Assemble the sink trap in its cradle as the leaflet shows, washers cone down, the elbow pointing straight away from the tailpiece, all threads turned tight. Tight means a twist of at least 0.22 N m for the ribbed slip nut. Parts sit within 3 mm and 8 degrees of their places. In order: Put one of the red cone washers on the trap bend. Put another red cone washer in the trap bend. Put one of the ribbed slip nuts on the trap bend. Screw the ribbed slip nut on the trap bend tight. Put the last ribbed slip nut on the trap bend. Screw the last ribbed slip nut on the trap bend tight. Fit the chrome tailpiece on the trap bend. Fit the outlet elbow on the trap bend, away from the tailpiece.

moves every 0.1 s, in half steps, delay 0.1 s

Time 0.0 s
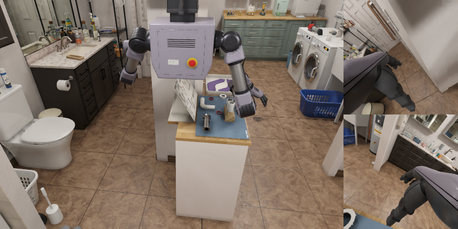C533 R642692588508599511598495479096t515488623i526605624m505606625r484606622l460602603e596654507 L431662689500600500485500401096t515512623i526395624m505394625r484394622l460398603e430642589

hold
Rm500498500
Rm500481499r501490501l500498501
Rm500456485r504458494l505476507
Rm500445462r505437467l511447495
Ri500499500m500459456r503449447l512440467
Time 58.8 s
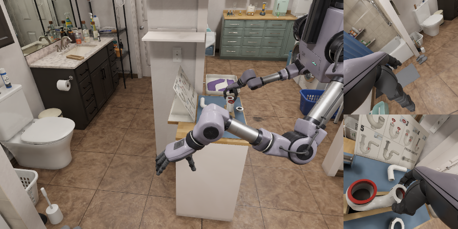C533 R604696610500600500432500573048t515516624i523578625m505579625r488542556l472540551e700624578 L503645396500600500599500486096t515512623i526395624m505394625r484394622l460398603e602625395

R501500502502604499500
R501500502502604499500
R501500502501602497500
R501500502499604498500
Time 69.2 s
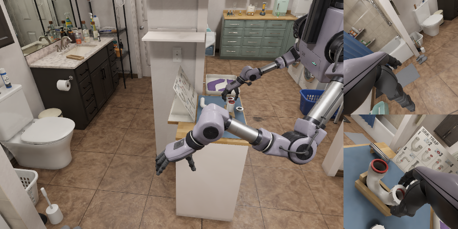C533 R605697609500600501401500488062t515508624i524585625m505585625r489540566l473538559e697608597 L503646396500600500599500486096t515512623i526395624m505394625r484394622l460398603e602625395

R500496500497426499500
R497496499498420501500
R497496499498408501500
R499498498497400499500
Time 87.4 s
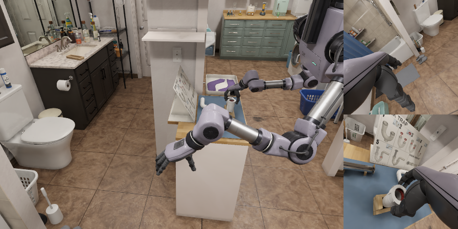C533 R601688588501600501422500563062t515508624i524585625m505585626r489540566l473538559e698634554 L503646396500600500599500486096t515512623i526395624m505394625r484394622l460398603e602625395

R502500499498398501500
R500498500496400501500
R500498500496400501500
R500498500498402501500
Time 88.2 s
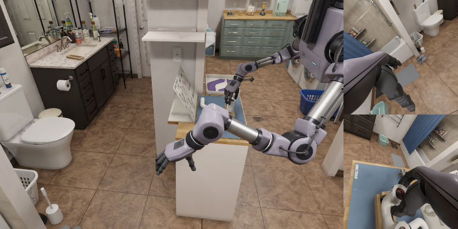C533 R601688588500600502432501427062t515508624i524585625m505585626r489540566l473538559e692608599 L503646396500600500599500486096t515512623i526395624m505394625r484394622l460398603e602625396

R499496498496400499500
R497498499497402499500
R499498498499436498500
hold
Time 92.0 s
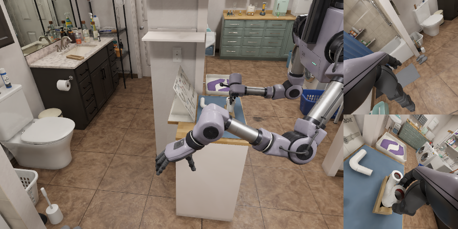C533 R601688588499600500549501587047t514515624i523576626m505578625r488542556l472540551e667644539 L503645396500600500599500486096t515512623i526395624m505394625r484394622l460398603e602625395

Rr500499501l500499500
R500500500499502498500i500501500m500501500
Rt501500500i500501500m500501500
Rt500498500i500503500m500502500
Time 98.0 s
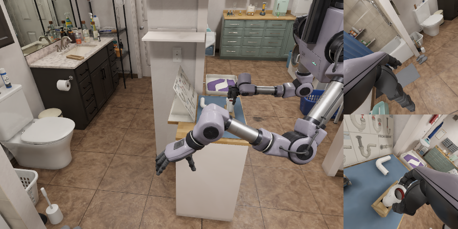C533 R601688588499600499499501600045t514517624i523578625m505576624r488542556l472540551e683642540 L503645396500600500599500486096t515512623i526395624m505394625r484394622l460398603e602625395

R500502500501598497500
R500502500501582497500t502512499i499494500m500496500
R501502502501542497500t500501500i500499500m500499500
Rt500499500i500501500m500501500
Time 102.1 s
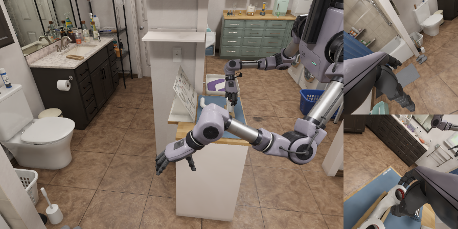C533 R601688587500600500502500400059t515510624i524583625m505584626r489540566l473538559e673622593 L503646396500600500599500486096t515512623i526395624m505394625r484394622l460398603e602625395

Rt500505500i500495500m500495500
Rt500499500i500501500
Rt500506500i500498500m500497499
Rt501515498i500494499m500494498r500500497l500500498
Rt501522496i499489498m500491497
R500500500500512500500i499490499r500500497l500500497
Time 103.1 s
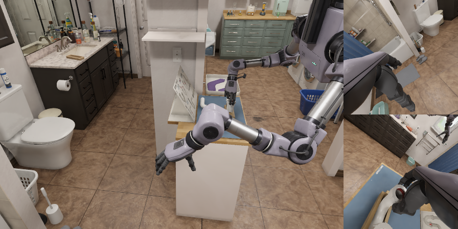C533 R601689587500600500468500405048t514515624i523578625m505578625r489540561l473538556e681616597 L503645396500600500599500486096t515512623i526395624m505394625r484394622l460398603e602625395

R500502500500600500500t503521496r500501497l500501498
R502502499501598502500
R502502499501596504500r500501498l500501498
R501502497501598502500
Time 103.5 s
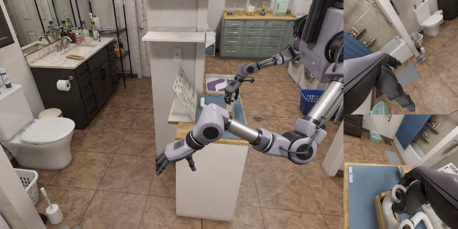C533 R601689587501600500413501452048t515515625i523578625m505578625r488541558l473539554e696610597 L503646396500600500599500486096t515512623i526395624m505394625r484394622l460398603e602625395

R499502498501598502500r500501499l500501498
R498502501503600501500
R501502502502602499500
R501502502502604499500
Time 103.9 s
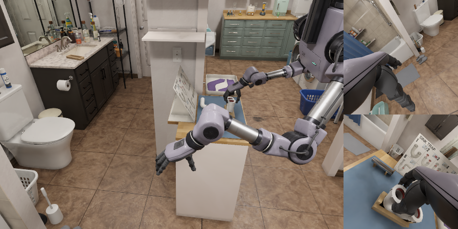C533 R601689587500600499403500523048t515515624i523578625m505578625r488542557l472540551e704623574 L503646396500600500599500486096t515512623i526395624m505394625r484394622l460398603e602625395

R501502502504600499500
R500502500501600497500
R502502499501602497500
R502502499501602497500
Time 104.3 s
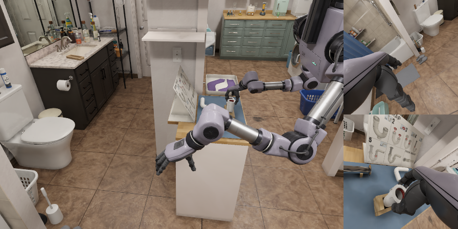C533 R601689588499600499445500584048t515515624i523578625m505578625r488542557l472540551e695637549 L503645396500600500599500486096t515512623i526395624m505394625r484394622l460398603e602625395

R502504499501602497500
R500502500501600497500
R502502499501602497500
R502502499501594496500t501516498i499492499m500493498r500501499
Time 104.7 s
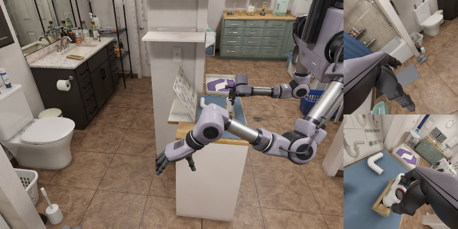C533 R601689588499600500518501598048t515514624i523577625m505577625r488542557l472540551e676643538 L503645396500600500599500486096t515512623i526395624m505394625r484394622l460398603e602625395

R502502499499558496500t500506500i500497500m500497500r500501500
R500502500499520498500t500499500i500501500m500501500r500499500
R502500499r500499501
Rt501500500i500501500m500501500
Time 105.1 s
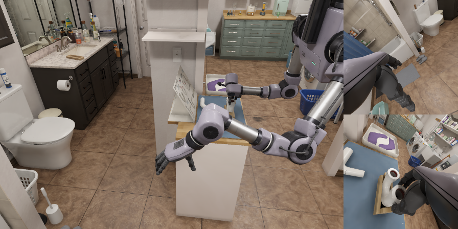C533 R602689588499600500559500580050t514513625i523578626m505578626r488543556l472540551e664644540 L503645396500600500599500486096t515512623i526395624m505394625r484394622l460398603e602625395

Rt501500500i500501500m500501500
Rt501498500i500503500m500503500
Rt500495500i501506500m500506500r500499502l500499502
Rr500499505l500499504
Rt500498500r500499505l501498505
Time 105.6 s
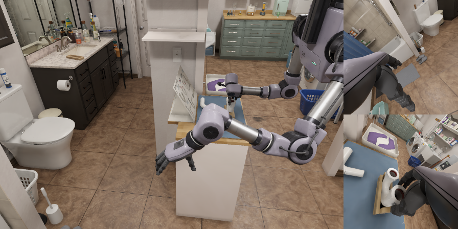C533 R602689588500600500560500580059t515509625i524583626m505583626r488541558l473539552e664644540 L503645396500600500599500486096t515512623i526395624m505394625r484394622l460398603e602625395

R500500500500494500500t500501500r500499506l500499505
R500502500500458500500l500499504
R500502500500420500500r500500503
R502500499500404500500
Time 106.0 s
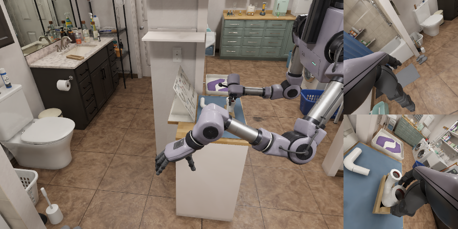C533 R601689588500600500541500591061t515508625i524585626m505585626r489540565l473537558e667644539 L503645396500600500599500486096t515512623i526395624m505394625r484394622l460398603e602625395

R500498500501398502500r500500501l500500501
R500500500501400502500
R500500500501396502500
R500498500501398502500
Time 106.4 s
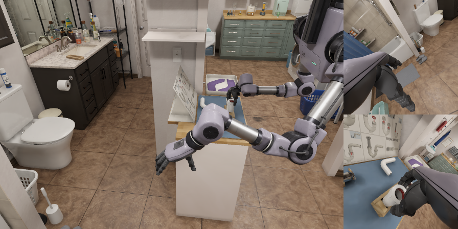C533 R601689588501600500467500595061t515509625i524585626m505585626r489540566l473537559e686641541 L503645396500600500599500486096t515512623i526395624m505394625r484394622l460398603e602625395

R500498500499398503500
R499500498499398503500
R500498500499400503500
R500498500498400501500
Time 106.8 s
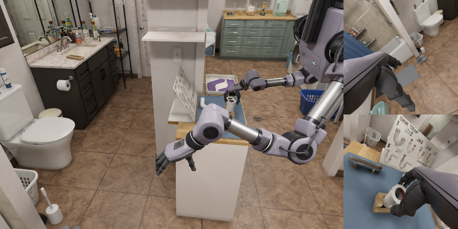C533 R601689587500600501410500544061t515509625i524585626m505585626r489540566l473537560e702631560 L503646396500600500599500486096t515512623i526395624m505394625r484394622l460398603e602625395

R500498500498400501500
R499498498498400501500
R500498500498402501500
R500498500497404499500
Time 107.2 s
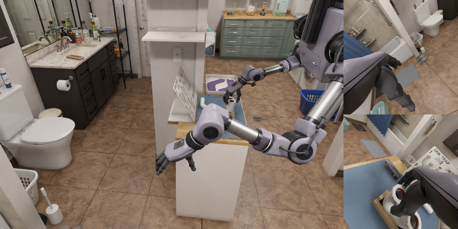C533 R602689587500600501404501471061t515509625i524585626m505585626r489540566l473537560e702616587 L503646396500600500599500486096t515512623i526395624m505394625r484394622l460398603e602625395

R500498500497404499500
R500498500496402499500
R500496500496400499500
R497496499497398499500
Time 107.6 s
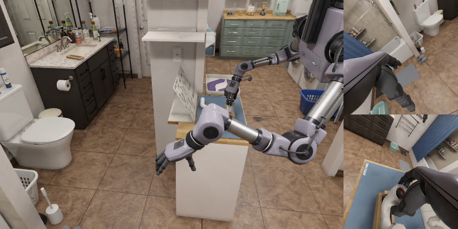C533 R602689587500600501448501414061t515509625i524585626m505585626r489540566l473537560e689611599 L503646396500600500599500486096t515512623i526395624m505394625r484394622l460398603e602625396

R499498498497402499500
R499498498497432499500
R500498500499474498500
hold
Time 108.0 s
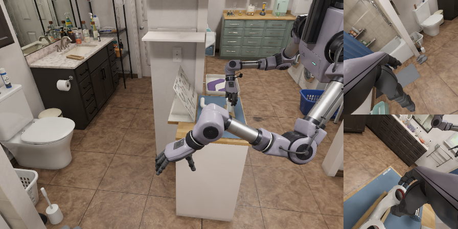C533 R602689587499600499504499400061t515509625i524585626m505585626r489540566l473537560e674622593 L503645396500600500599500486096t515512623i526395624m505394625r484394622l460398603e602625395

hold
Ri500499500m500499500
Rt500504500i500496500m500495500
Rt500507500i499492500m500492500
Rt500510500i499490500
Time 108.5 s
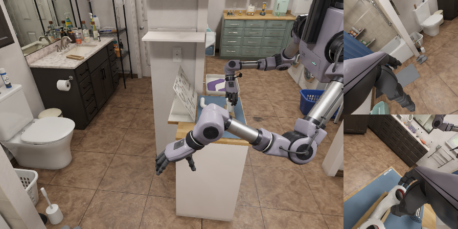C533 R602689587500600500504500400057t515510625i524582626m505582626r489540566l473537560e673623592 L503646396500600500599500486096t515512623i526395624m505394625r484394622l460398603e602625395

Rt500505500i500495500m500495500
Rt500501500i500499500m500498500
Rt500508498i500497499m500495498r500500499l500500499
Rt501517497i499493498m500492497r500500497l500500497
R500500500500502500500t501520496i499491498m500490497
R500500500500534500500t501519497r500500497l500500497
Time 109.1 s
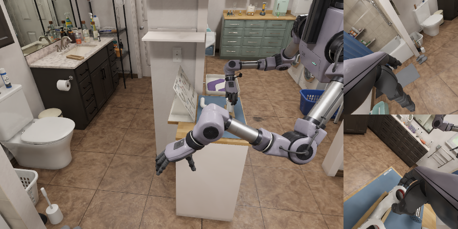C533 R602689587500600500504500400047t515515624i523576625m505577625r489540565l473537558e673623592 L503645396500600500599500486096t515512623i526395624m505394625r484394622l460398603e602625395

R500500500502574499500t501520497i499490499m500488498r500500497l500500498
R501500502500596500500l500500498
R501502502501600502500r500500497l500500498
R501502502501600502500
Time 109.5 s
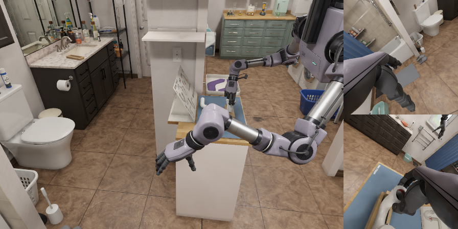C533 R602689587501600500459500409045t514516624i523575625m505577625r489540561l473537555e683614598 L503645396500600500599500486096t515512623i526395624m505394625r484394622l460398603e602625395

R501504502501598502500m500488497r500501497l500501498
R501504502501596502500
R502504499500596500500
R503504501500598500500t502520496r500501499l500501499
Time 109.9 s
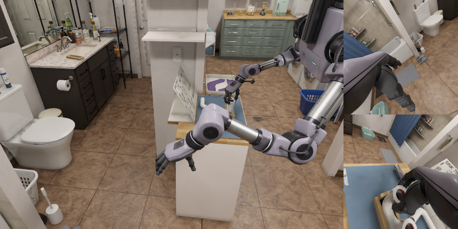C533 R601689587500600500408500460045t515516624i523575625m505577625r488541558l473538553e698611594 L503645396500600500599500486096t515512623i526395624m505394625r484394622l460398603e602625395

R503504501503602501500
R503504501503602501500
R503504501502602499500r500501499l500501499
R501504502502602499500
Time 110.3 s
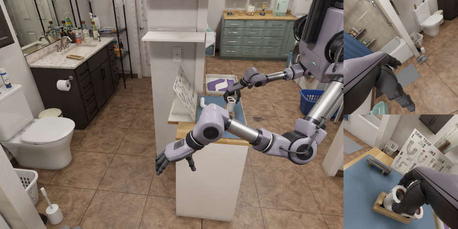C533 R601689587500600499406500533045t515516624i523576625m505577625r488542557l473539552e704626570 L503645396500600500599500486096t515512623i526395624m505394625r484394622l460398603e602625395

R503504501504604499500
R503504501501602497500
R503504501501602497500
R503504501501600497500
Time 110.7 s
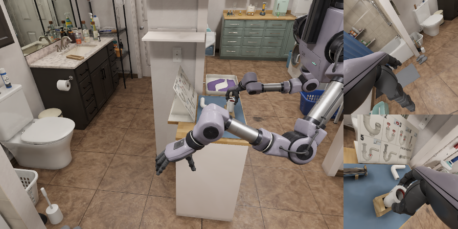C533 R601689588499600499464501593045t515516624i523575625m505577625r488543556l472540551e688640542 L503645396500600500599500486096t515512623i526395624m505394625r484394622l460398603e602625395

R502504499501602497500
R502502499501602497500
R504502499499604498500t501520497i499492499m500490498
R502502499499576498500t501509499i500496499m500495499
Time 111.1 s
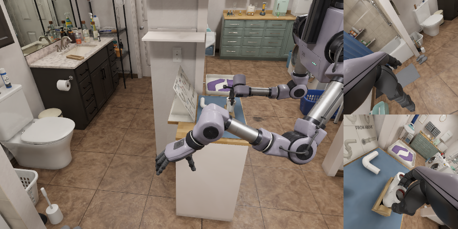C533 R601689588499600500529500596045t515515624i523575625m505577625r488543556l472540551e673643539 L503645396500600500599500486096t515512623i526395624m505394625r484394622l460398603e602625395

R502500499501532496500t501500500i500499500m500499500
Rt500499500i500501500m500501500
R502500499499502498500
R500500500t500500499i500501500m500501500
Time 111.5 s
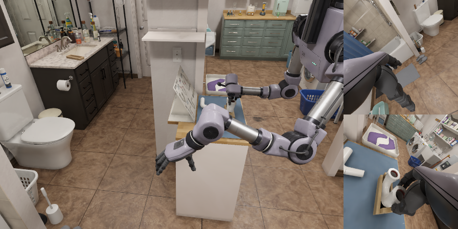C533 R602689588500600500559500580048t515513624i523576625m505577625r488543556l472540551e664644540 L503645396500600500599500486096t515512623i526395624m505394625r484394622l460398603e602625395

Rt500499500i500502500m500502500
Rt500496500i501507500m500505500r500500501l500500501
Rt500494500i501510500m500506500r500499505l500499504
Rt500496500i501507500r500497506l500499504
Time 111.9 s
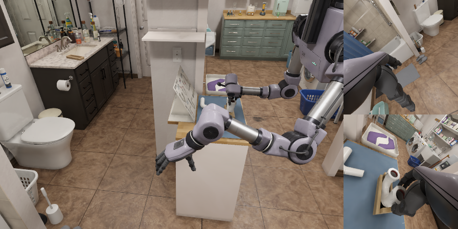C533 R602689588500600500560500580055t515511624i524581625m505581625r488543556l472540552e663644540 L503645396500600500599500486096t515512623i526395624m505394625r484394622l460398603e602625395

Rt500499500i500502500r500498507l500499505
Rr500499505l500499504
Rl500499504
R500502500500474500500r500500502
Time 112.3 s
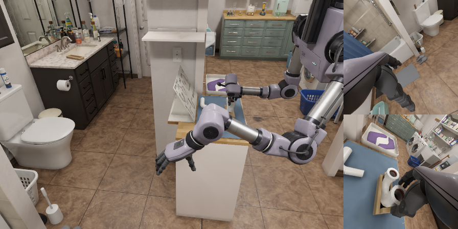C533 R602689588500600500560500580062t515508624i524585625m505585625r489540564l473538557e663644540 L503645396500600500599500486096t515512623i526395624m505394625r484394622l460398603e602625395

R500502500500432500500
R502500499500404500500
R500498500501398502500
R498500501501398502500
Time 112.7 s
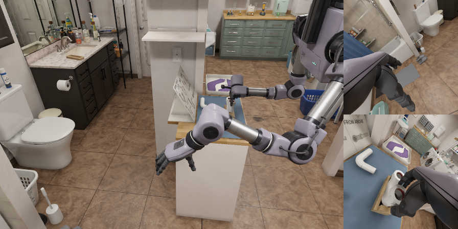C533 R602690588501600500521500598061t515508624i524585625m505585625r489540566l473538559e674643538 L503645396500600500599500486096t515512623i526395624m505394625r484394622l460398603e602625395

R500500500501396502500
R500498500501396502500
R500498500499396503500
R500498500499398503500
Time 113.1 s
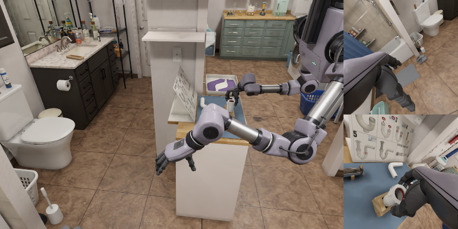C533 R601690588501600501447500585061t515508624i524585625m505585625r489540566l473538559e694638547 L503645396500600500599500486096t515512623i526395624m505394625r484394622l460398603e602625395

R502498499499398503500
R501498497498396501500
R500498500498398501500
R498498501498400501500
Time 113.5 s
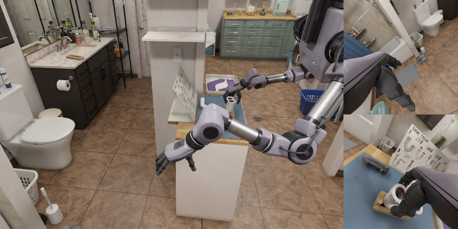C533 R602690587501600501403501522061t515508624i524585625m505585625r489540566l473538559e704625572 L503646396500600500599500486096t515512623i526395624m505394625r484394622l460398603e602625395

R500498500498402501500
R500498500498402501500
R501498502497402499500
R498496501496402499500
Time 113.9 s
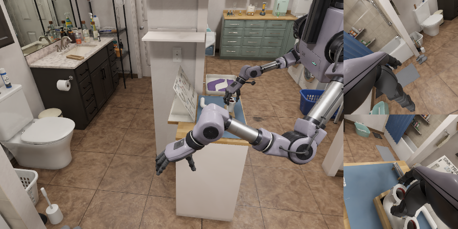C533 R602690587500600502413501450061t515508624i524585625m505585625r489540566l473538559e697611595 L503646396500600500599500486096t515512623i526395624m505394625r484394622l460398603e602625395

R497496499496398499500
R499496498497398499500
R499498498497398499500
R499498498497418499500
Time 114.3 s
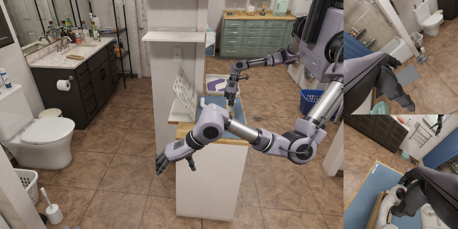C533 R602690587500600501471501404061t515508624i524585625m505585625r489540566l473538559e681617596 L503645396500600500599500486096t515512623i526395624m505394625r484394622l460398603e602625396

R499498498499458498500
hold
hold
hold
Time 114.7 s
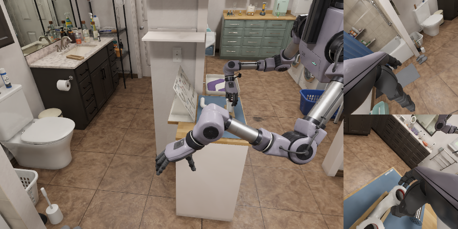C533 R602689587500600500509500400061t515508624i524585625m505585625r489540566l473538559e671624591 L503646396500600500599500486096t515512623i526395624m505394625r484394622l460398603e602625395

Rt500504500i500497500m500497500
Rt500507500i499493500m500493500
Rt500510500i499491500m500490500
Rt500505500i500495500m500495500
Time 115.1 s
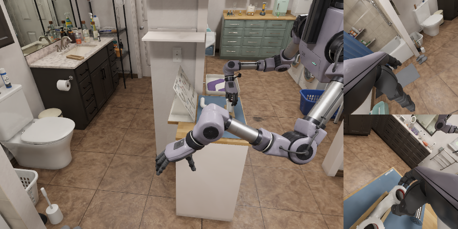C533 R602689587500600500509500400052t515513624i523580625m505580626r489540566l473538559e671624591 L503645396500600500599500486096t515512623i526395624m505394625r484394622l460398603e602625395

Rt500499500i500499500m500499500
Rt501509499i500496499m500496498r500500499l500500499
Rt502521497i499490499m500490497r500500497l500500497
Rt502530494i499486498m500486496
R498500501500520500500r500500497
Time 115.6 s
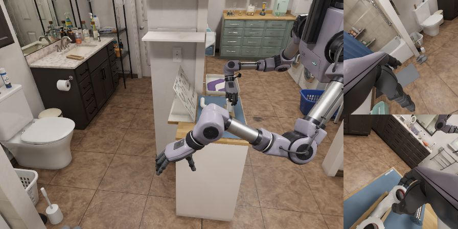C533 R602689587500600500509500400046t515516624i523576625m505577625r489540563l473538557e671624591 L503645396500600500599500486096t515512623i526395624m505394625r484394622l460398603e602625395

R498500501500564500500t502530493i499486498m500484496r500500497l500500498
R498500501500598500500t503529493l500500498
R501502502500608500500t503528493r500500497l500500498
R501504502501608502500t503526494i499487498l500501498
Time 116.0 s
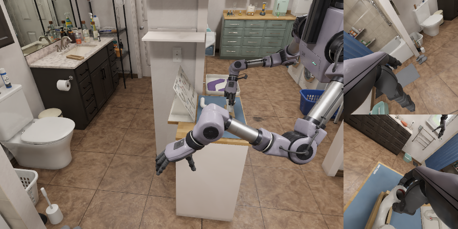C533 R601689587501600500458501409045t514517624i523576626m505578625r489540561l473538555e681617596 L503646396500600500599500486096t515512623i526395624m505394625r484394622l460398603e602625395

R501504502501604502500t503525494i499488497m500485496r500501497l500501498
R501502502501598502500t502523495i499489498l500501498
R500504500501600502500t502522496m500486497r500501498l500501498
R502504499501600502500r500501499
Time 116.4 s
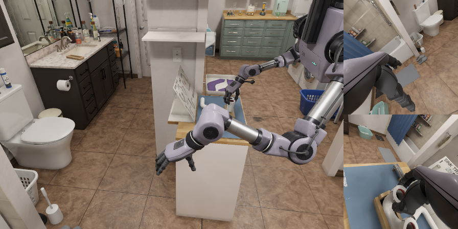C533 R601689587501600499406501465045t515517624i523576625m505578625r488541557l473539553e697611595 L503646396500600500599500486096t515512623i526395624m505394625r484394622l460398603e602625395

R503504501503600501500r500501499l500501499
R501504502504608501500r500501499l500501499
R501504502504610499500
R501504502502608499500
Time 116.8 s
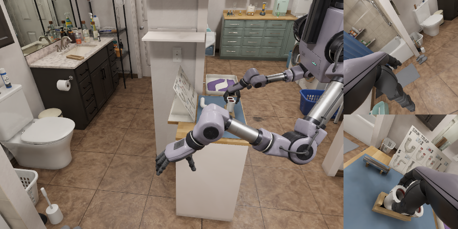C533 R601689587500600499409501541045t516516625i523576625m505577625r488542556l472540551e704626570 L503645396500600500599500486096t515512623i526395624m505394625r484394622l460398603e602625395

R501502502502582499500
R503502501502556499500
R503502501502544499500
R502502499502540499500
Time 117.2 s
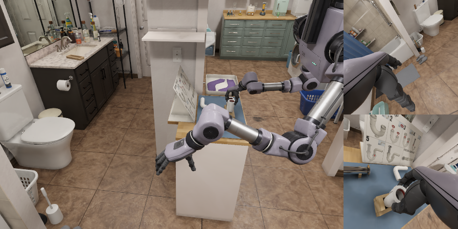C533 R601689587499600499444500583045t515516625i523575625m505577625r488543556l472540551e696636549 L503645396500600500599500486096t515512623i526395624m505394625r484394622l460398603e602625395

R500502500501542497500t501522496i499491499m500488497
R501502502501542497500
R503504501502542499500
R503504501500542500500
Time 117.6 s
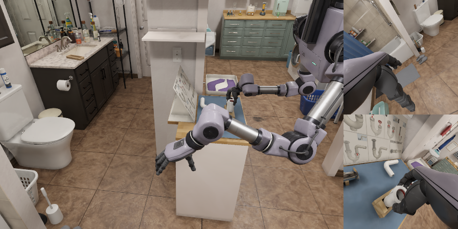C533 R601689588499600500472500596045t513516624i523575626m505577626r488543556l472540551e688640542 L503645396500600500599500486096t515512623i526395624m505394625r484394622l460398603e602625395

R503504501499542498500t505521496i500492499
R504504501499544498500t507521496
R506504500499544498500t509521496m500488497
R504502499499540498500
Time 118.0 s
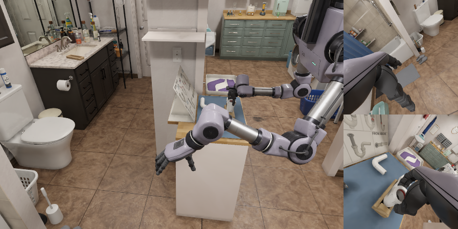C533 R601690588499600500503500600047t509515624i523577626m505577626r488543556l472540551e680642539 L503645396500600500599500486096t515512623i526395624m505394625r484394622l460398603e602625395

R502502499499528498500t511523496i499489498
R498500501t508524496i499489498m500488497
Ri499487498m500491498
hold
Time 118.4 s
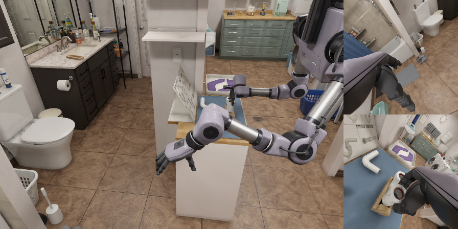C533 R602690588500600500519500598044t512516624i523577626m505574625r488543556l472540551e675643538 L503646396500600500599500486096t515512623i526395624m505394625r484394622l460398603e602625395

R496500501500504500500t508522496i499488498m500492498
R496500501500518500500
R496500501500532500500t509520496i499489498m500493498
R496500501500526500500
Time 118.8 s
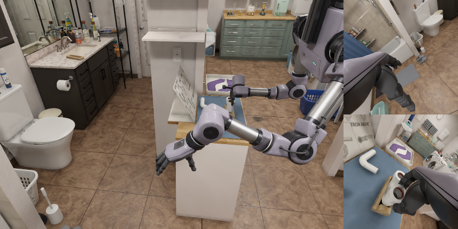C533 R602690588500600500527500596044t512516624i523577626m505574625r488543556l472540551e674643538 L503646396500600500599500486096t515512623i526395624m505394625r484394622l460398603e602625395

hold
hold
R498500501t509521496
R498500501500504500500
R498500501500514500500
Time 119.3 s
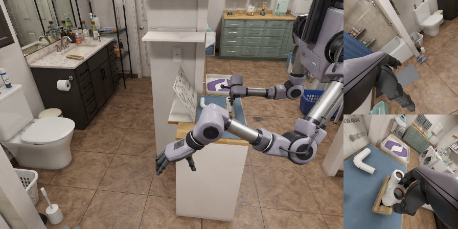C533 R602690588500600500534500594045t513516624i523577626m505575625r488543556l472540551e671644538 L503646396500600500599500486096t515512623i526395624m505394625r484394622l460398603e602625395

R498500501500524500500
R500500500500520500500
Rt512521496m499492498
hold
